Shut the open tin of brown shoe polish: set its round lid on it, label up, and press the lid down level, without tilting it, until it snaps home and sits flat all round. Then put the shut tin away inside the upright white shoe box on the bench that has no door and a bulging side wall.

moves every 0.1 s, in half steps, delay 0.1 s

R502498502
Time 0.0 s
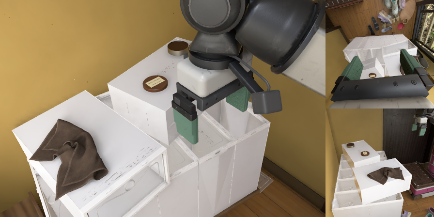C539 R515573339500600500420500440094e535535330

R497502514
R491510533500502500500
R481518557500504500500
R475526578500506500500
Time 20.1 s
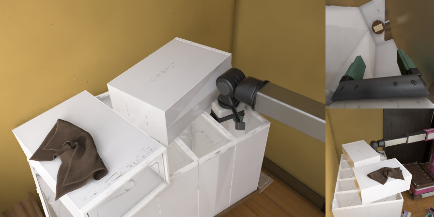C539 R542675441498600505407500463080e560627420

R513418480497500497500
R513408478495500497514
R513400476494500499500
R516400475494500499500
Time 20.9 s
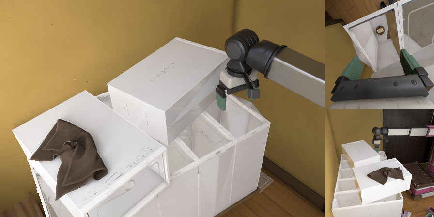C539 R546643433500600500407500463094e564596414

R502484498
R502494500
hold
hold
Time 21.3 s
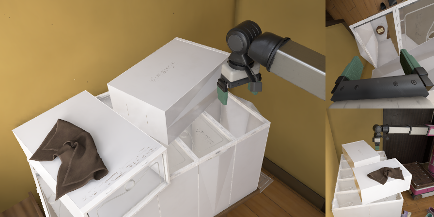C539 R547636432500600500407500463094e564592414

hold
hold
hold
hold
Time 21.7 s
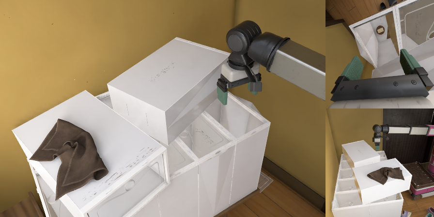C539 R547636432500600500407500463094e564592414

hold
hold
hold
hold
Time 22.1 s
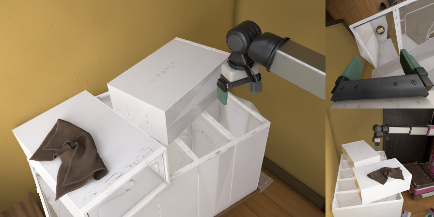C539 R547636432500600500407500463094e564592414

done
